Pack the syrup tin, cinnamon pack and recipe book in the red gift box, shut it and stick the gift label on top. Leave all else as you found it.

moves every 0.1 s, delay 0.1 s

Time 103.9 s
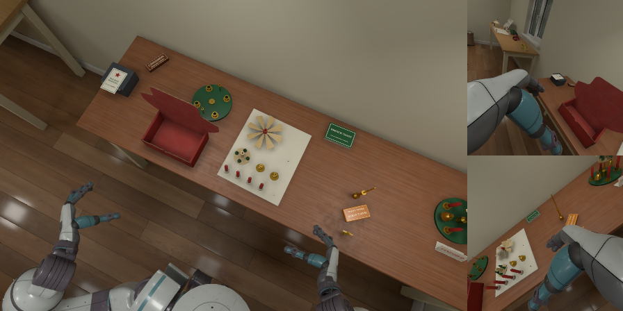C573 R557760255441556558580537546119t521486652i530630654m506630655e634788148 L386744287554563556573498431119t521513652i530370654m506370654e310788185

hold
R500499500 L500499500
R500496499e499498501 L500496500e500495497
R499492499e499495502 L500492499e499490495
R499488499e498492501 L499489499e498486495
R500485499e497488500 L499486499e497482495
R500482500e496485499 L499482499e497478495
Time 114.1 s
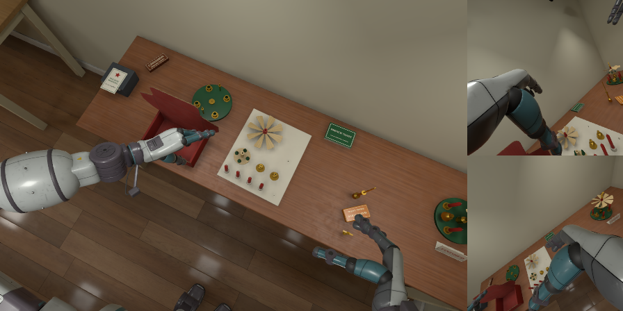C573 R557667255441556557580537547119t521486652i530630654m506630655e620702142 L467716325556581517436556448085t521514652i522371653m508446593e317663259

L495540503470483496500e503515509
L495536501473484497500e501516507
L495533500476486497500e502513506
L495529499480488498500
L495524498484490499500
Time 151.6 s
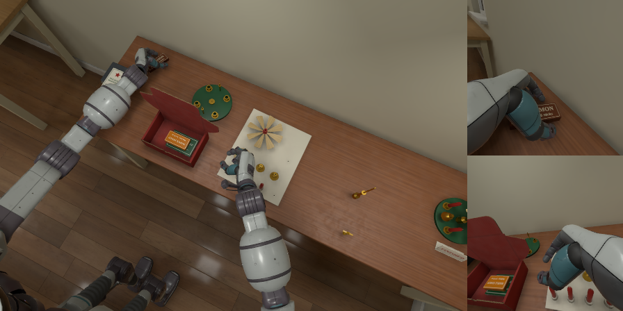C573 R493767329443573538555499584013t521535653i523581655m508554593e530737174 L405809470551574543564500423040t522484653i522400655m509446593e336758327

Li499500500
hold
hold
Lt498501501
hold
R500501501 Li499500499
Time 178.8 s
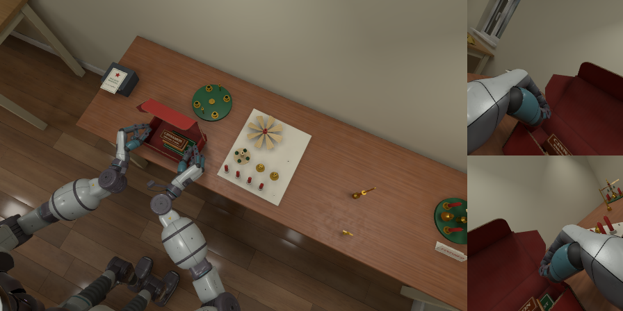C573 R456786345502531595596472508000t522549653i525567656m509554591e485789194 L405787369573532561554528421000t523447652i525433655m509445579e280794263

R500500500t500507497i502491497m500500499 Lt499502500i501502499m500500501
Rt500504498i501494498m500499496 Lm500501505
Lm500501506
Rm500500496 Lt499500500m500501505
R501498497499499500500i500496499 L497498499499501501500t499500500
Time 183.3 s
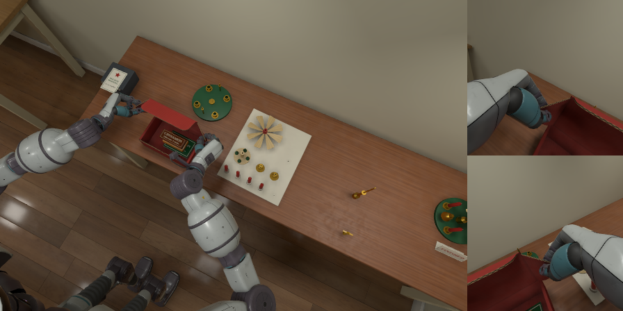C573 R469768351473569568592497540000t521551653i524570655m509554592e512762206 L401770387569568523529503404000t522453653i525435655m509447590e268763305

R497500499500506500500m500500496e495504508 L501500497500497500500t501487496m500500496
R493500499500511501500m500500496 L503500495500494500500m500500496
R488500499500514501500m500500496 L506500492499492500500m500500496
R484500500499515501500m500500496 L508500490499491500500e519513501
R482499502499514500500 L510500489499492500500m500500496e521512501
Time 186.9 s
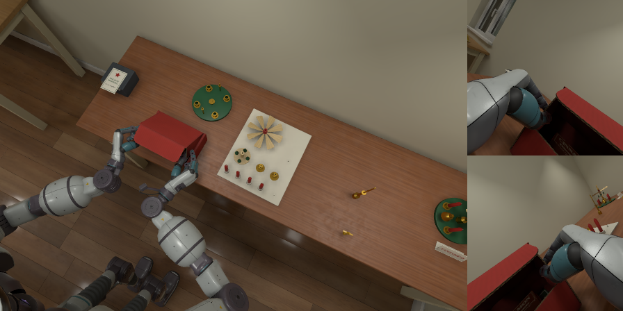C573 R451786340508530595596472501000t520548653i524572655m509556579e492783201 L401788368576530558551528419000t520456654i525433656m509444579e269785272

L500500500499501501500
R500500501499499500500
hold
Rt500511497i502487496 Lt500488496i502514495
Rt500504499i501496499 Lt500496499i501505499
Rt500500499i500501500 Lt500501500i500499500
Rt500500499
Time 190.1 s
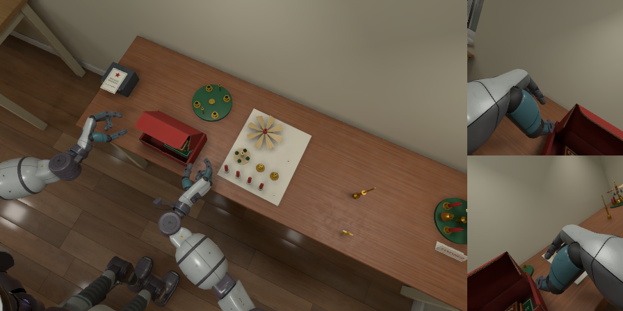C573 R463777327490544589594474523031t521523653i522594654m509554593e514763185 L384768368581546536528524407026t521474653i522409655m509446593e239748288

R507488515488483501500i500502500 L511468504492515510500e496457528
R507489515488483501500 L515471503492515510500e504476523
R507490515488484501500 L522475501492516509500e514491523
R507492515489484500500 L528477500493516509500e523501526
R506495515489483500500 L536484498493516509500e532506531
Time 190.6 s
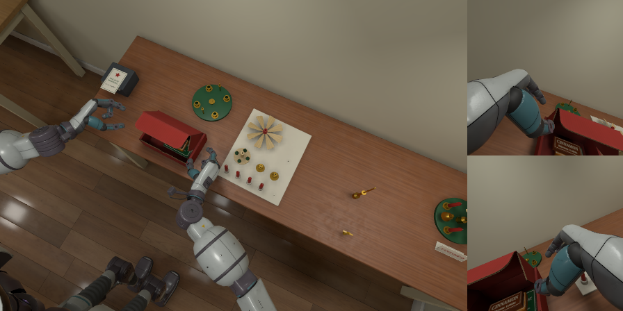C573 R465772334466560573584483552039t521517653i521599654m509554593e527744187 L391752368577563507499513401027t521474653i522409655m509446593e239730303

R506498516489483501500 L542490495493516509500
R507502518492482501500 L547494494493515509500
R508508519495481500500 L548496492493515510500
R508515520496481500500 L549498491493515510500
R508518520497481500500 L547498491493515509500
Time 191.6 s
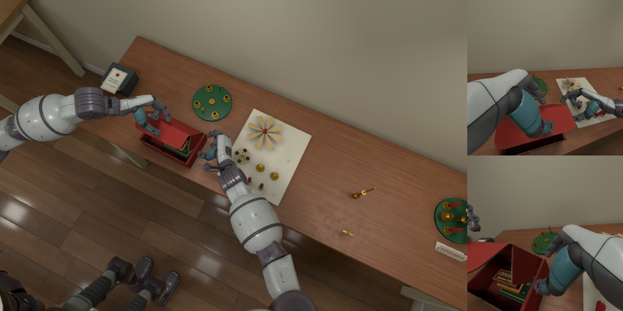C573 R470782349435570529539497592039t521517653i521599654m509554593e535715207 L432749358548577459453483413027t521474653i522409655m509446593e285737332

R502509506499494500500e499479521 L511504492
R502507506499494500500e497485518 L511504492
R503509507499495499500e496501512 L511505492
R504508507499495500500e496515505 L512504492
R503513508498492500500e493533504 L514507489
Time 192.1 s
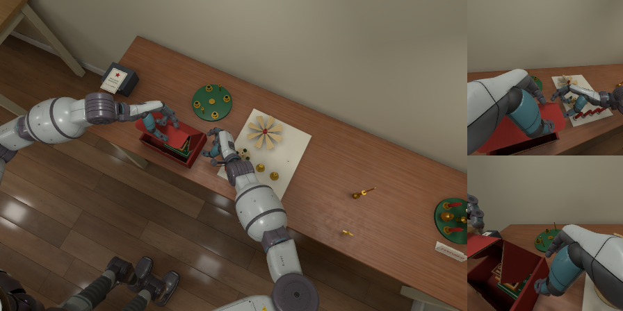C573 R471786353433571521528498596039t521517653i521599654m509554593e535707217 L438751354547578458453483414027t521474653i522409655m509446593e291738334

R504515512499488500500e488542508 L515507487
R503513510499490500500e489533508 L512505490
Re494515504
R500500501501499500500
R499499499501500500500
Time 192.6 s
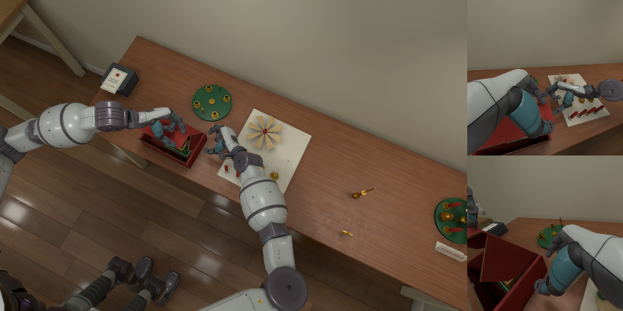C573 R473793357430571509514501599039t521517653i521599654m509554593e530721220 L444754349547578458453482414027t521474653i522409655m509446593e296741334

hold
L500501500
R498503505 L501510500502500498500
R495506509500499500500 L501522500506499497500
R490509509 L498526495507499496500
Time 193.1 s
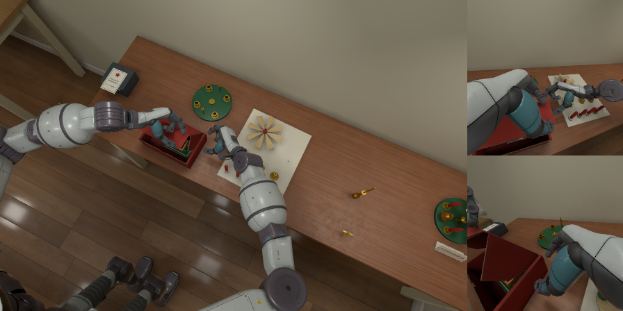C573 R472793357430571510514500599039t521517653i521599654m509554593e530722220 L444755349548578459453484413026t521474653i522410655m509446593e295742333

R488510505e496502510 L495524491507499496500i499493501
R487512503 L494523488506500497500i498489501
R487511502 L493521488506500497500i498487501
R490509501 L495520490507499496500i497485502
Ri501496500 L497518495510499494500i497483502
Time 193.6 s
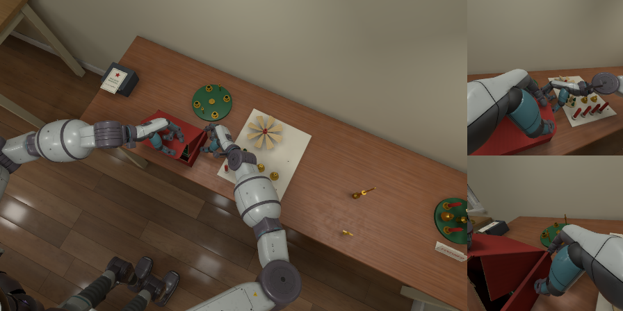C573 R466798360430571509513500599041t521517653i521602654m509554593e528725224 L442765344553579470452499412022t521474653i524418653m509446593e288749326

Ri501498501 L499516499512499493500i496481502
Rt500505500i501494501 L500516501514500493500i496479502
Rt501508499i502490500m500500497 L501515504514499493500i496478502e490519481
Rt501514499i502482499m500499496 L501515506514499492500i496477502
Rt502519497i504473498 L502515507514499492500i496475502
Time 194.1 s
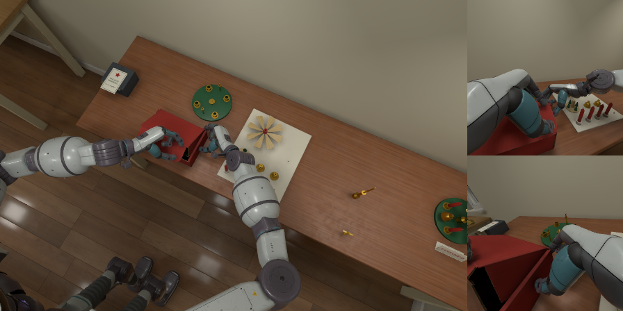C573 R466798360430571510514499599041t521520653i520607654m509554592e527725225 L441771342563576487454524415023t521474653i523417653m509446593e281758317

Rt502517498m500500496 L504516508514499492500i495474502
Rt502510498i503475498m500500496 L506516510515499492500i495473502
Rt502502500i503478499m500500496 L507516511515499492500i495471501
Rt502497501i503480500m500500496 L507515510511499495500t500501500i495470501e507524477
Rt502493502i503481501m500500496 L506513508i495471500e507512490
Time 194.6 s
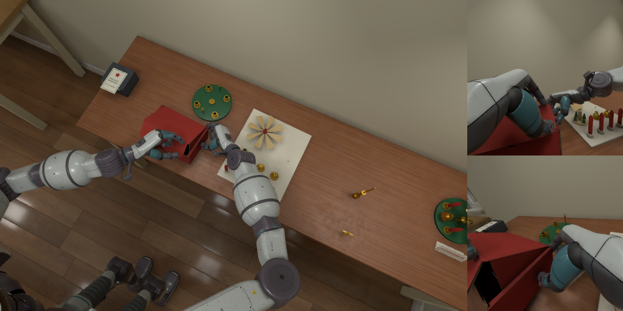C573 R467799361430571510514500599028t520534651i519612654m509554585e527725226 L442774345575566507460554426024t521474653i523414654m509446593e279771303

Rt501493501m500500496 L505511507500499500500i496475500e506504499
Ri503478501m500501497
R492499495t500501500i503475501 Lt500497500i498496500
Rt501507499i504470500m500502499 Lt501486498i500522499m500500497
Ri504470500m500501499 L505512506t502476495i502539496m500501496
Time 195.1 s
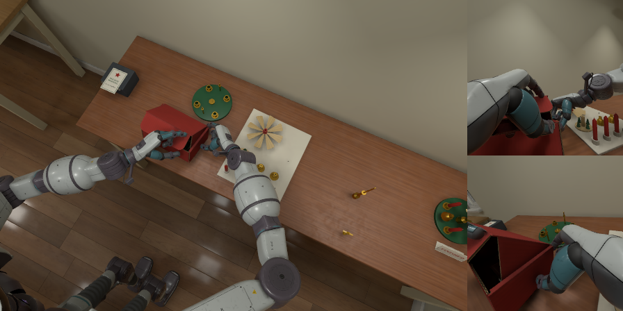C573 R467799361430571510515502599037t521527652i519616653m509554580e527724226 L442774345578562513463561430038t522474653i523387655m509446593e279776298

Rt501506499i504469500m500501499 L506513511t502474493i502538494m500501496
Rt502503499i504472500 L507511518496501503500t501482495i501519496m500500496
Rt501500500i504474500 L508509523t501489498i501509499m500500497
Rt499483502i502486501m500499510 L508509525498502502500t500498501i499496502m500499497
Rt499483502i503485501 L507509521t499505502i497485504m500500497
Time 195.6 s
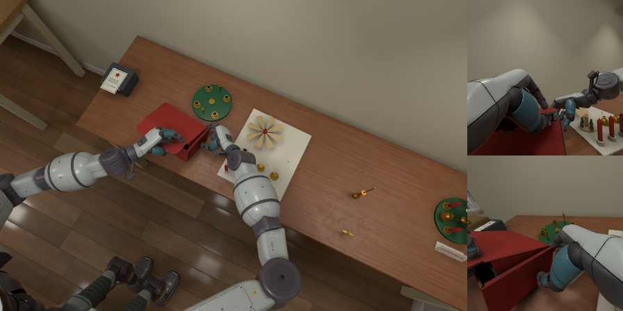C573 R467799360430571510515501599029t522534651i519610654m509556579e528724225 L443775349577562513462560430000t522456649i525429649m509445584e281774301

Ri503481501 Lt500507502i497481505m500500497
Ri504476501m500500506 Lt500507502i496478506m500500497
Ri504473501 Lt500506502i496476507m500501499
Ri505470501 Lt500506502i496475507m500501501
Ri505468500 Lm500502504
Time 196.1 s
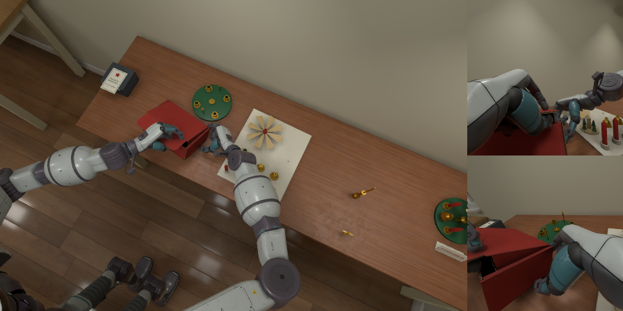C573 R467799360429570509516503599047t522517653i519614653m509554592e527724226 L443774353577563510461560430004t522463651i526434647m509444581e281771304

Ri506466499 L505514508t500505501i496474507m499501505
Ri506465498 Lm499501506
Ri506463498 Lm500501505
Ri506461497 Li495473508m500501504
Ri507459496 Lt500504501m500500504
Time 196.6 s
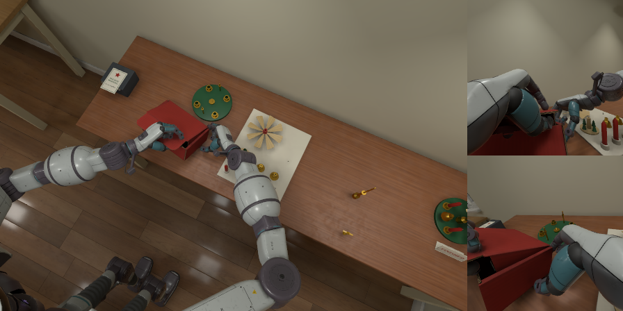C573 R468799361430570510516503599045t522517653i519610654m509555592e527724226 L443774353577563510461560430007t522466652i526433647m509445586e281771304

Ri507458495
Ri507457495 Lm500500503
Ri507457494
Ri507457494
Ri508457493
Lm500500501
Ri508457492
Ri508456492
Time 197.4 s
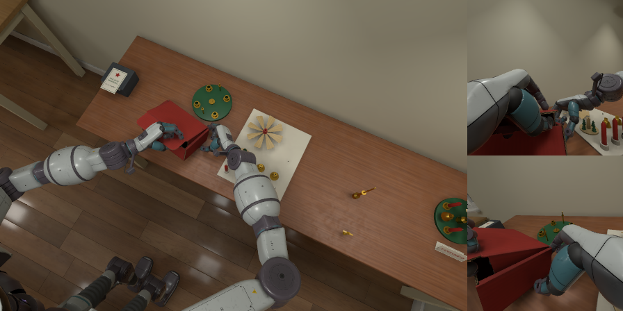C573 R468800361430571510516502599043t522517653i520607654m509555592e527724226 L443774353577563510461560430007t522467652i526434647m509445591e280771305

L506515508
hold
hold
hold
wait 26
Ri509458492
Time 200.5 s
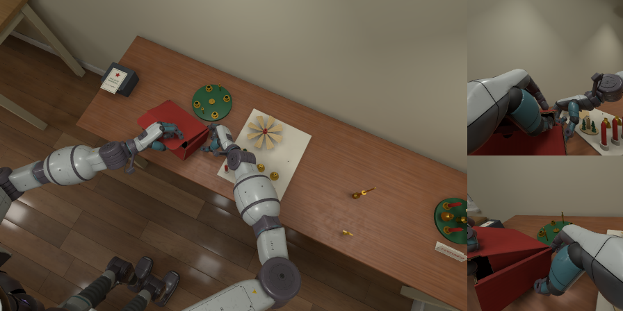C573 R468800361430571510517502599043t522517653i521605654m509555592e527724226 L443773353577563510461560430007t522467652i526434647m509445591e280771305

hold
hold
hold
Ri507458492
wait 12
Ri507458492
Ri506458492
hold
L503516504501499500500
L499515499504499498500
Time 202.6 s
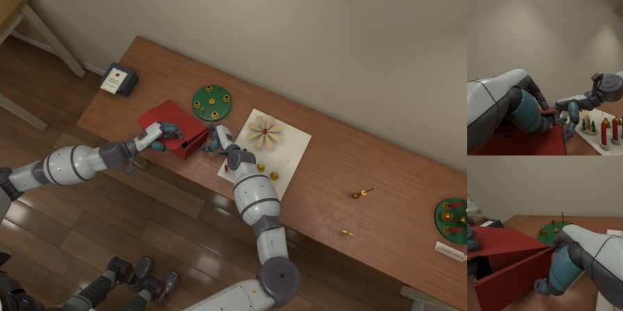C573 R468800361430571510516502599042t522517653i520605654m509555592e527723226 L443773353577563510461560430007t522467652i526434647m509445591e280771305

L495517494507499495500
L492520490509498493500
L491524488511498491500
L491526488512498491500
Ri506471493 L492527491511498492500
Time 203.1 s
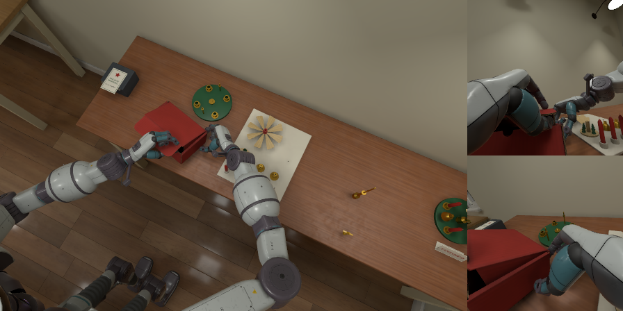C573 R467799361431571510515501599036t522517653i522593654m509555592e528724226 L438777346585550519469575441009t522466652i525429649m509445592e279785284

Ri506474493 L493526493510498493500
Ri505477494 L496523496507499494500
Ri504479495 L499519499505499495500
Ri503481496 L501513502
Ri502483496
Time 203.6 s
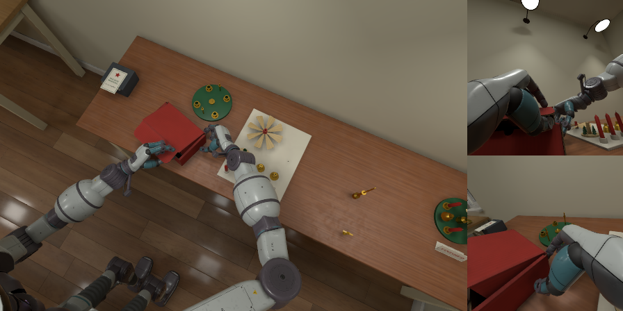C573 R467799361431571510515500599035t521517653i524589654m509555592e528724225 L434784341590535525479586454013t522467653i525423651m509445592e288800252

Ri502485497 L504506504499499501500
Ri502486497
Ri502488498
Ri502489498
Ri502489499 L504504504t500504500i499496501m500500501
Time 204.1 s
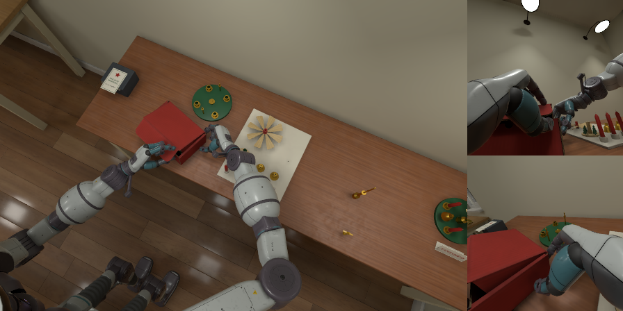C573 R467799360430571510515500599036t521517653i522592654m509555592e528724225 L434785341590535526480587454020t522470653i523413654m509445591e290801249

Ri503490499 Lt499505500i498496501
Ri503490499 Lt500504500i498496501
Ri503490499 Lt500502500i498495501m500500501
R496500500t500499500i503491499 L501502501t500502500i498493501
R500500502t500497500i503495500 L498499497
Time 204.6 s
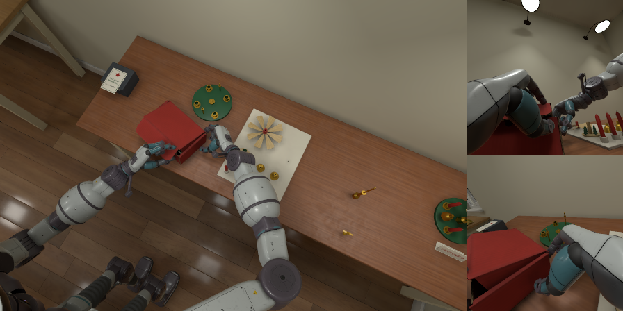C573 R467799360430571510514500599038t522517653i522595654m509555592e528724225 L434785341590535526480587454026t521474653i523411654m509445593e290801249

R504499502i502496500 L493496492i498493501
R508497501i501500500 L489496488
R509496498500501500500t500502500i498505500 L488497486499503502500t500496500i500504500m500500499
R506494496500504500500i498507500 L489497487499507505500t500493499i501510498m500500497
R504493495500507500500i498506500 L489496491499510508500t500499500i500504499m499500500
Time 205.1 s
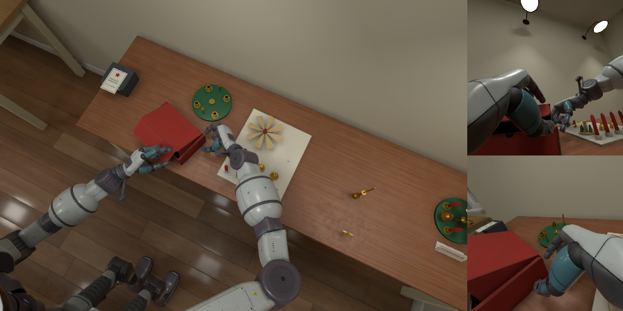C573 R470798360430571510514500599039t522515653i523594654m509555592e527725224 L429784336590538524477585453028t521474653i521406655m509445592e283799248

R502494494500508500500 L489497493499512509500t500502500m500500501
R501495494500509499500i499502500 L491495494496510510500i500498501
R501494494500510500500 L496489494493504511500
R501492492500508501500e506461505 L498485495492500511500
R499495491499505501500e504490493 L498487496493499510500e481454551
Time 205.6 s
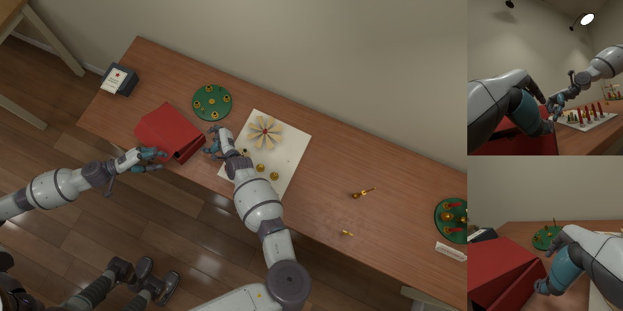C573 R471794358433571522530500595040t522517653i521599654m509555592e532710224 L425780332584554509457576452027t521474653i522409655m509445593e262779276

R501497493499505500500e503511485 L498488497494499509500e487457545
R503497497500505500500e502513487 L501487499492499508500e493458544
L503484502489501509500e499457546
L504483505487502510500e503457545
L504482507486502511500e507459542
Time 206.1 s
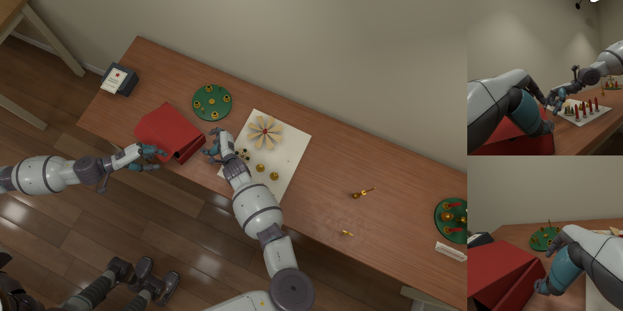C573 R471792356434570526537500593040t522517653i521599654m509555592e533710219 L424774332574567501447560440027t521474653i522409655m509445593e256757300

L506480507486502511500e511463538
L509482509486502511500e515466536
L512485512487502510500e518468534
L513487514488502509500e520469531
L514489516488502507500e521474527
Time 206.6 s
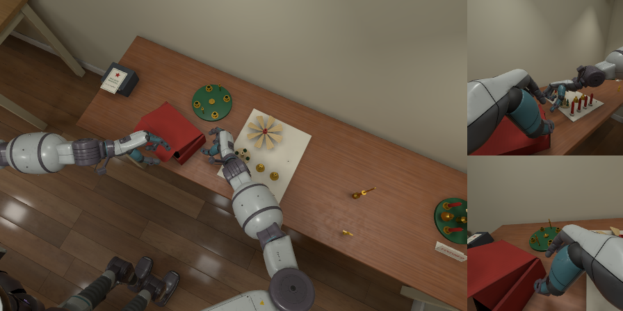C573 R471792356434570526537500593040t522517653i521599654m509555592e533710219 L428766336561577481437533430027t521474653i522409655m509445593e263739319

L516493519490501505500e522482522
L516499519492501503500
L510500512
hold
hold
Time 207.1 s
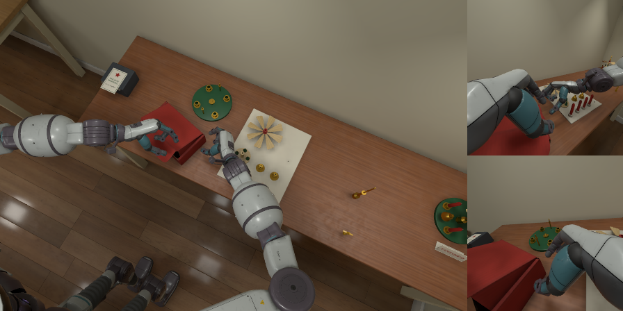C573 R471793356434570526537500593040t522517653i521599654m509555592e533710219 L434764343555577470434519428027t521474653i522409655m509445593e273731329

hold
hold
hold
hold
hold
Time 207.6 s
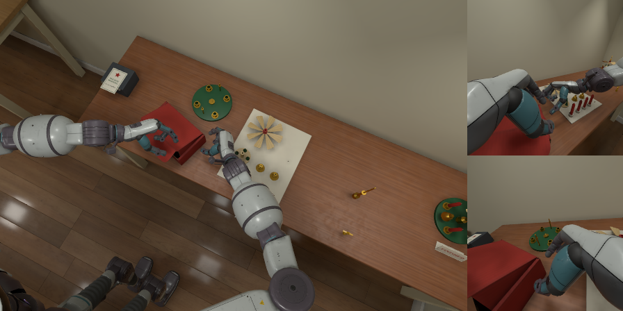C573 R471792356434570526537500593040t522517653i521599654m509555592e533710219 L434763343556577470434519427027t521474653i522409655m509445593e272731329

hold
R495502501 L495509499504500496500
R490505503 L490519497508500492500
R486507503 L487525496510501490500
R487503505500501500500 L488522497511501489500
R488504504 L493519499509500490500
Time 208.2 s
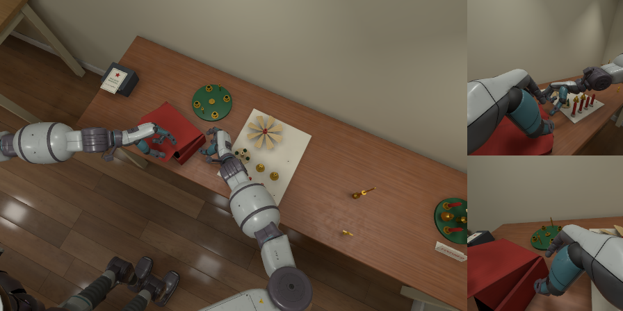C573 R468794357434570526536500593040t522517653i521599654m509555592e532714220 L431769343562575477436532430027t521474653i522409655m509445593e267737323

R489505503500501500500 L499516500508500492500
R493503502 L502513502508500492500
L502513502508500492500
L502511503508499492500
L503508504508499492500
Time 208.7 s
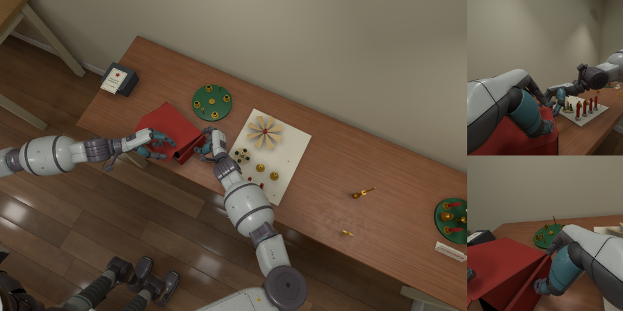C573 R463796358434571526538500593040t522517653i521599654m509555592e531720220 L430777343572568487441551438027t521474653i522409655m509445593e264751312

L505504505509500491500
L506500507510500490500
L507496508507499492500
L508493509504499496500
L508492509500500500500t498498500
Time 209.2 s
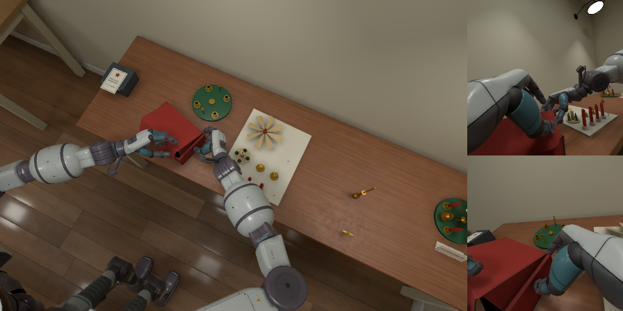C573 R463795358434571526538500593040t522517653i521601654m509555592e531720220 L433778346582558497450568447029t523476653i522409655m509445593e267764303

Ri501497500 L508494508498500502500
L509494509496500504500t497496500
Ri501494501 L510492509494500505500
Rt500501500i501497501 L507493507496500504500t497494500
Rt500505500i501493500m500500499 Lt497493500
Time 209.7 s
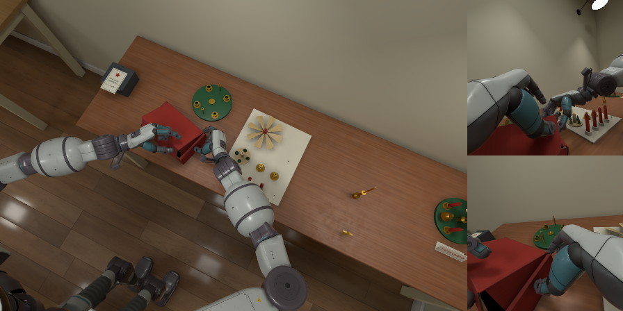C573 R464795358434571527538500593042t522517653i521603655m509555592e531720220 L437774350579561494447563443031t522479654i522409655m509445593e271758311

Rt500511499i501489499m500500496 Lt497493499
Rt501516498i502482498 Lt497492499
Rt501512499i502484499m500500496 L501500502
R498501500500500500500t501504499i501489499m500500496 L502497503t497493499
Rt502498500i501494500m500500496 L504493504t498493498
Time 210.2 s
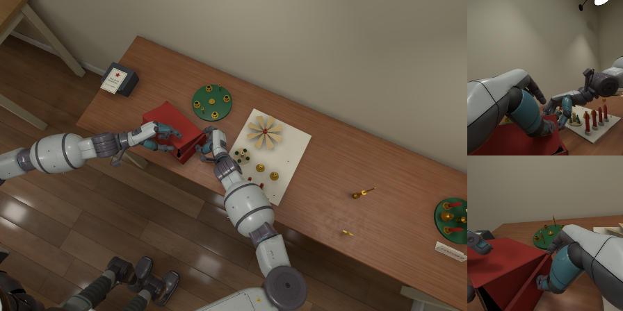C573 R464795358434571527538500593029t520527652i521600655m509555588e531720220 L437773351578562493446561442029t521476654i522409655m509445593e271755313

Rt502495501i501496500m500500496 L506491505
Rt502494501i501498500m500500496 L507492506
Rt501494501i500499500m500500498 L505496505
Rm500500501
Rt500496500i500498500m500500503
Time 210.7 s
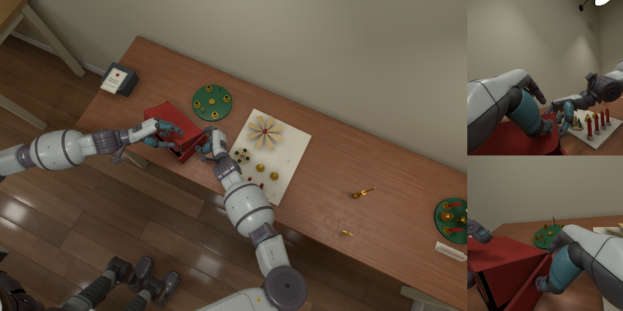C573 R464795358435571527538500592035t521522653i521602654m509555582e530721220 L439770353578562493446561442025t521473653i522409655m509445593e272753316

Rm500500504 Lt498497500
Ri500498500m500500504
Rt500498500i501496500m499500507 L502506502500499500500t499498500
Rt500498500i501495500m499500507 L503511502
Ri501494500 L502515501t498499500
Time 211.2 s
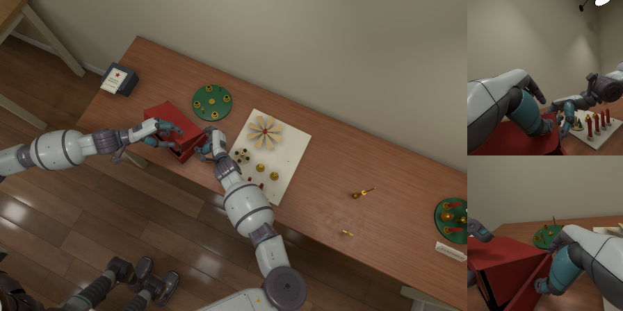C573 R464795358435571527538500592040t521518653i521603654m509554588e530721220 L439770353578562493446561442025t522473653i522409655m509445593e272754316

Ri501493500 L500517500501499499500
Ri501493500 L499518499
Ri501492500 L499518498502499498500t496499500
Ri501491500 L499516499t496499500
R498501499 L500517499500500500500t496499500
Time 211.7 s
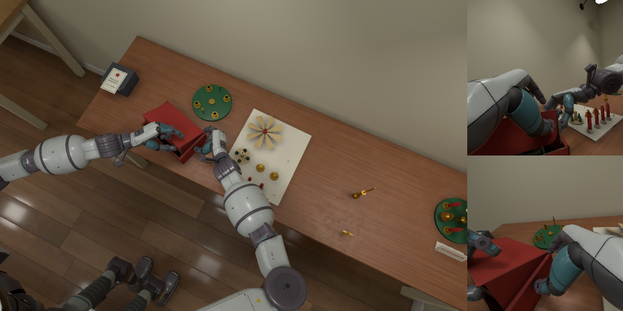C573 R464795358435571527538500592041t521517653i521603654m508555593e530721220 L438777352579562494447562442026t523474653i522409655m509445593e273760311

Ri502490500 L502513501498500502500
L502511501496500504500
Ri502489500 L502507501497500504500t496497499
Ri502489500
Ri502488500 L501501501t496496499
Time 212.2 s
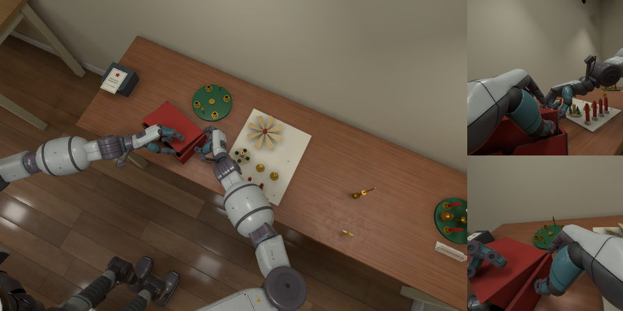C573 R464795359435571527538500592041t521517653i521602655m508555593e530721220 L438783351576564492445558440029t522477654i522409655m509445593e273759312

hold
Lt496495499
Ri501488499 Lt497494499
L500501500498500501500e500493506
L498503497494500505500t497493500
